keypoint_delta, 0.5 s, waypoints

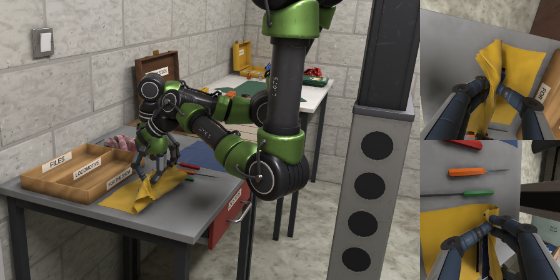R -94 508 1244, 52 83 -20, 77 -56 -30, 0, tips 0 -5 142, 12 7 144, -12 6 144. L -138 511 1111, -2 100 0, -96 -2 27, 0, tips 0 14 144, 12 2 145, -12 3 145. Base. Camera 1381, 2 33 94, 100 -5 0

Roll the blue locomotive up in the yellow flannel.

R484517507513492494512490495t500506497i500495498m500494498 L455507515568498478566486478t500488495i500509495m500509495 B500500500
